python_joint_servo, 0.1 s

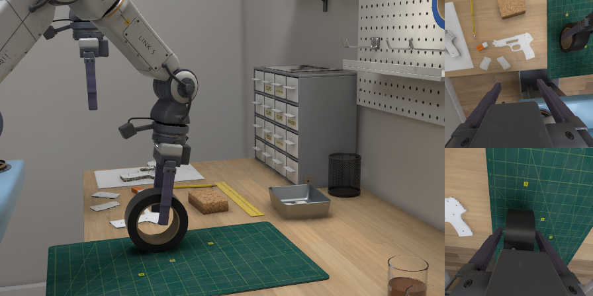R joints -28 34 103 5 53 23, 627 19 75, -17 -1 -99, 4 -100 0, 72. L joints 16 -13 123 0 70 -16, 518 254 266, 0 0 -100, 0 -100 0, 80. Torso joints 598. Camera 504 -1028 409, 23 95 -20, 97 -23 -2
right.servo_j([-0.490, 0.587, 1.792, 0.088, 0.917, 0.393])
right.gripper.move(0.072)
left.servo_j([0.280, -0.222, 2.144, 0.000, 1.221, -0.281])
left.gripper.move(0.080)
torso.move(0.598)

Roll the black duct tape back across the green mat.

right.servo_j([-0.560, 0.433, 2.006, -0.036, 0.677, 0.551])
left.servo_j([0.280, -0.223, 2.145, 0.000, 1.220, -0.281])
